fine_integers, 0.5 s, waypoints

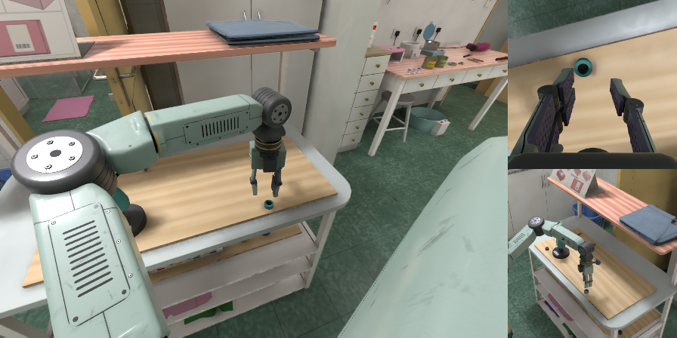R 533 -392 86, 2 0 -100, 59 81 1, 44. Base. Head -43 40. Camera 218 -58 543, 56 -52 -64, -68 -73 0
53277,-39191,8600,9669,29730,158,4407,0,0,0,-7475,7002

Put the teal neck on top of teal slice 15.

52067,-39926,6613,9103,30100,-44,4406,14,11,0,-7472,7003
